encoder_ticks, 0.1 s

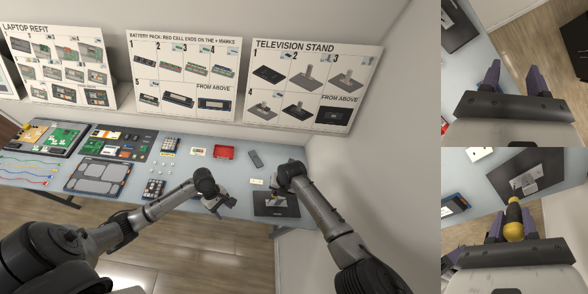R joints 62 3 -87 57 65 -77 -146, 570 24 199, 0 0 -100, 38 -92 0, 29. L joints -1 21 -15 111 54 -92 111, 360 155 182, -5 -57 -82, -100 9 0, 50. Torso joints 574. Base. Head 40 56. Camera 214 46 911, 43 36 -83, 64 -77 0
2757,2080,1062,2699,2791,1173,386,29,2034,2288,1877,3307,2664,1007,3306,50,574,0,0,2048,2503,2684

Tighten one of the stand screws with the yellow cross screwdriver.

2758,2079,1061,2698,2792,1172,373,0,2034,2288,1877,3307,2664,1007,3306,50,574,0,0,2048,2502,2684
